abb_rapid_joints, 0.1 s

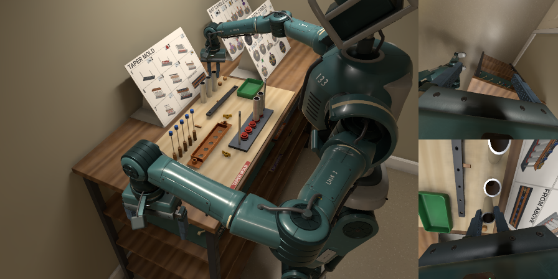R joints 86 52 -101 48 -82 78 -100, 548 -502 956, 0 1 -100, 100 9 0, 26. L joints 105 72 -95 89 -86 99 -77, 451 449 1108, 0 0 -100, 100 -8 0, 110. Torso joints 466. Base. Camera 202 853 1742, 21 -73 -65, -97 -23 -5
T_ROB_R: MoveAbsJ [86.0,52.0,-100.6,48.1,-82.2,78.1,-99.6], vmax, fine, tool0;
T_ROB_R: g_MoveTo 25.9;
T_ROB_L: MoveAbsJ [104.8,71.8,-95.4,88.9,-85.6,98.8,-77.2], vmax, fine, tool0;
T_ROB_L: g_MoveTo 110.0;
Set_torso [466.3];
Set_base [0.0,0.0,0.0];

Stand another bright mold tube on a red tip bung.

T_ROB_R: MoveAbsJ [86.7,52.1,-100.5,48.4,-82.4,78.7,-99.4], vmax, fine, tool0;
T_ROB_R: g_MoveTo 14.8;
Set_base [0.0,-0.2,0.0];
